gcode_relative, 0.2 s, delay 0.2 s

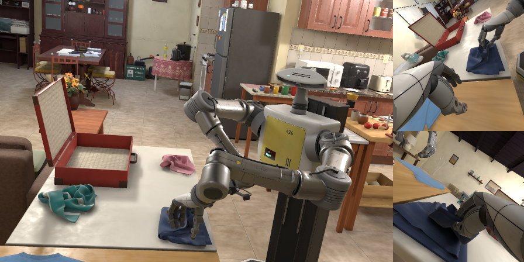R 540 -8 63, 47 -18 -86, 81 -30 50, 1, tips 18 46 132, 26 63 135, 7 63 135, -11 59 131. L 729 201 151, -1 -1 -100, -5 100 -1, 52, tips 13 -17 134, 25 -85 136, 6 -85 135, -12 -85 131. Base. Camera 1338 996 762, -58 -76 -29, -81 57 11

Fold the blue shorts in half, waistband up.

T1 G91 G1 X-1.2 Y1.4 Z-3.6 A-0.2 B-0.1 C0.2 S0.0
T2 G91 G1 X0.7 Y-0.1 Z0.1 A0.0 B0.0 C0.0 S51.7
